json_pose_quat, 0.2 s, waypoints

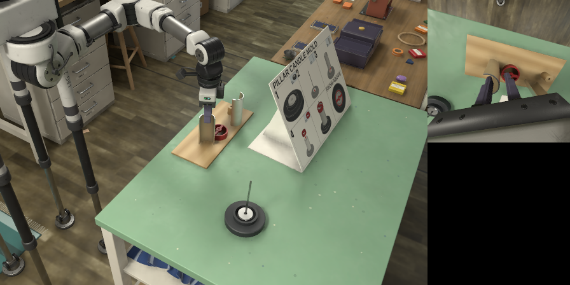R 607 276 111, 0 0 -100, -48 88 0, 26. Camera 1141 -587 935, -37 63 -68, 84 53 3
{"arm": {"position": [0.607, 0.276, 0.111], "rotation": [0.001, -0.248, 0.969, 0.002], "gripper": 0.026}}

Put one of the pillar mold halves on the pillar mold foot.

{"arm": {"position": [0.607, 0.276, 0.106], "rotation": [0.002, -0.248, 0.969, 0.002]}}
